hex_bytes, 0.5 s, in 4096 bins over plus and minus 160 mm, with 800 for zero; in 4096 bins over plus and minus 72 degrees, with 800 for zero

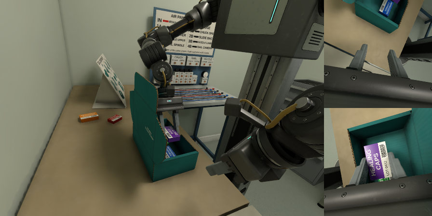R 56 290 448, 20 87 -46, -92 0 -40, 43. L 154 238 256, -24 82 52, 79 -14 59, 45. Base. Camera 394, 4 41 91, 100 -10 0

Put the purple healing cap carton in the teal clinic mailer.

8237FE80F8088007F3A7D800800800800800800977800800800
